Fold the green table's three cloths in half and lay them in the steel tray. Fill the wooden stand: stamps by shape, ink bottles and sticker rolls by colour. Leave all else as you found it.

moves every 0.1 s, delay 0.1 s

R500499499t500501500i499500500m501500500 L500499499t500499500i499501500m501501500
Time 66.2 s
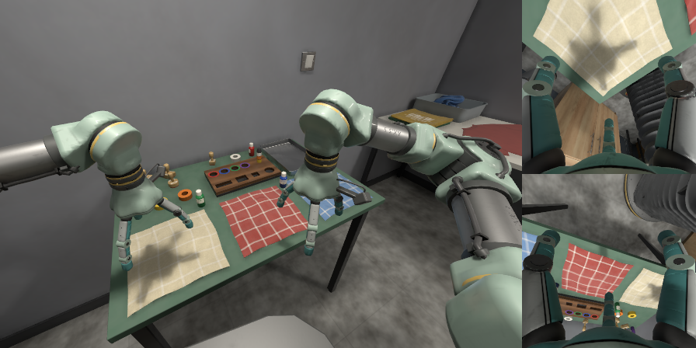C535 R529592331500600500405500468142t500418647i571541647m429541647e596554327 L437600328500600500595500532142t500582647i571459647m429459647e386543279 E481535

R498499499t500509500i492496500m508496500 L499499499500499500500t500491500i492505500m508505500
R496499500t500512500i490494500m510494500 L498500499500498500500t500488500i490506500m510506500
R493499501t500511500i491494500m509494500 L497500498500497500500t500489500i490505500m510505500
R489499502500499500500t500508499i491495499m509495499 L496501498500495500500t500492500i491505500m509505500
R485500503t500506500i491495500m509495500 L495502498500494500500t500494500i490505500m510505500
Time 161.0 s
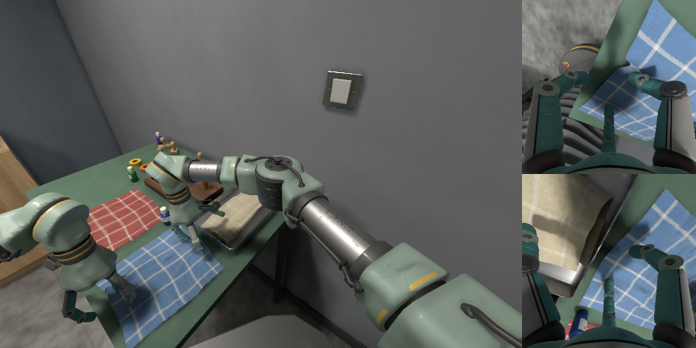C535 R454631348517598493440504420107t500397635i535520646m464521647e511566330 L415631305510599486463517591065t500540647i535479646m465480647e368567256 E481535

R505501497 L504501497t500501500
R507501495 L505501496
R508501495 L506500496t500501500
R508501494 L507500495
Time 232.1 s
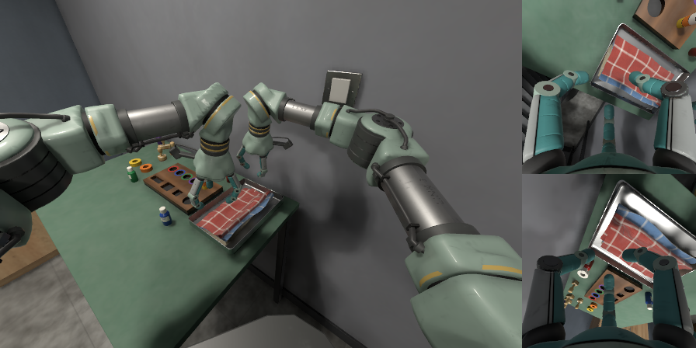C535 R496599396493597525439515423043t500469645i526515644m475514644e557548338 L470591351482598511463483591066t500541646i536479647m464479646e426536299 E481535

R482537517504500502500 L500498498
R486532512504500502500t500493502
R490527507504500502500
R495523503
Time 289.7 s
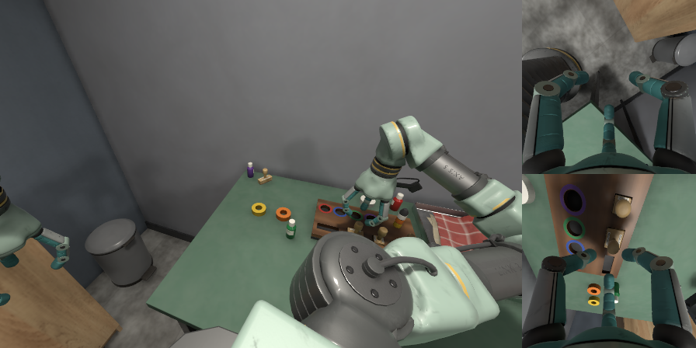C534 R571607353496600507435503424044t500470647i526515647m474515646e612573298 L395591300480598496412483544066t500541646i536479647m464479646e396536232 E440534

R471490530500511500500
R468491534500511500500e483486550
R465492537501511500500e479486552
R463493539501511500500
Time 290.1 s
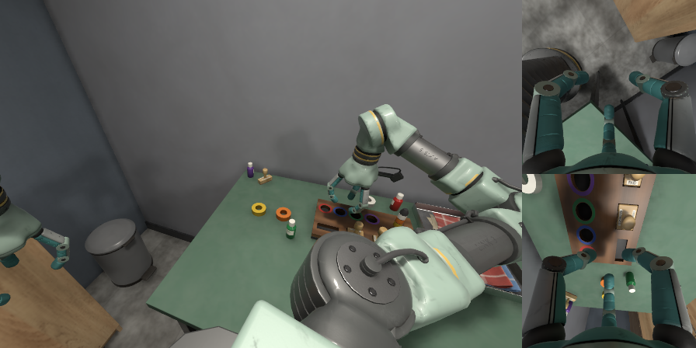C534 R563604362497600508427503432044t500470647i526515647m474515646e609569309 L395591300480598496412483544066t500541646i536479647m464479646e396536232 E440534

R462493540501511500500
R461494540500511500500
R462495540501511500500
R463496539501511500500
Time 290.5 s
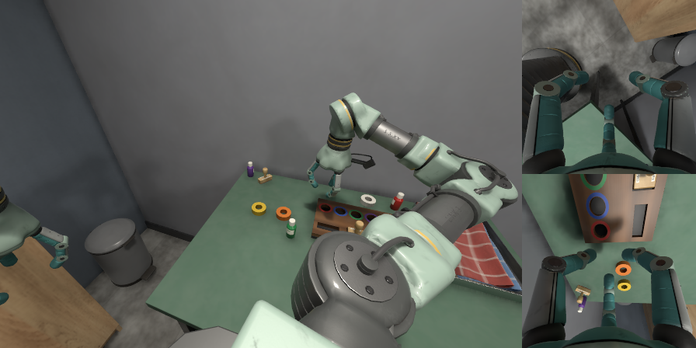C534 R549601378499600508418503443044t500470647i526515647m474515646e598564330 L395590299480598496412483544066t500541646i536479647m464479646e397535232 E440534

R466497537501510500500
R467497535501510500500
R468499536501509500500
R467500537501508500500
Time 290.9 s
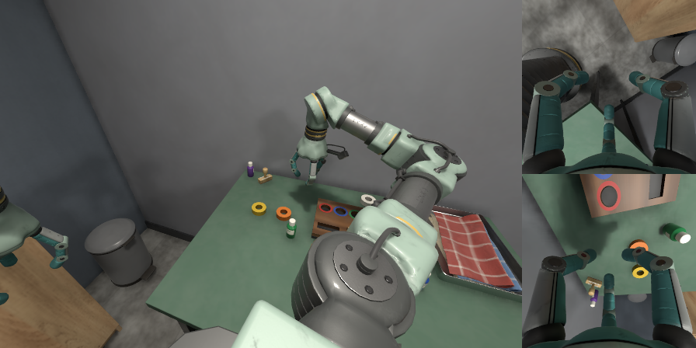C535 R537601391500600509411504454044t500470647i526515647m474515646e587562342 L395590299480598496412483544066t500541646i536479647m464479646e397535231 E440534

R465501539500508500500
R464501541500508500500
R463502542501508501500
R464504542501508501500
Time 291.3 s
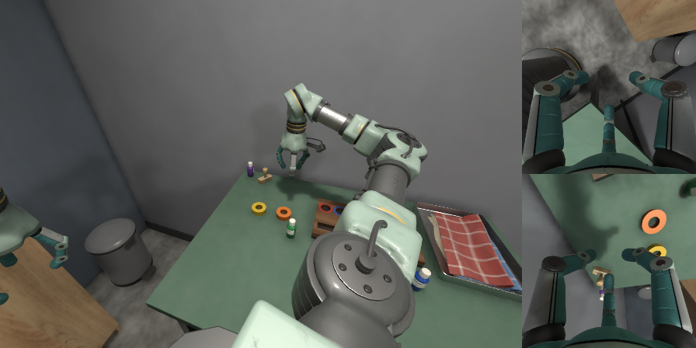C535 R527602403501600508408504461044t500470647i526515647m474515646e576560351 L395590299480598496412483544066t500541646i536479647m464479646e397535231 E440534

R466505540501508501500
R468506537501508500500e450494523
R471507534501508500500e452494519
R474508529501508500500e456496515
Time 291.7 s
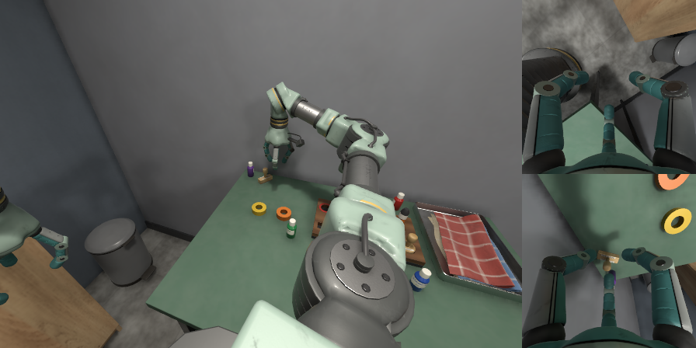C535 R514605418501600508404503471044t500470647i526515647m474515646e557558361 L395591299480598496412483544066t500541646i536479647m464479646e397535231 E440534

R480509523501508500500e463499511
R485510516501507500500e471501508
R491511510501506500500
R496513504501504501500
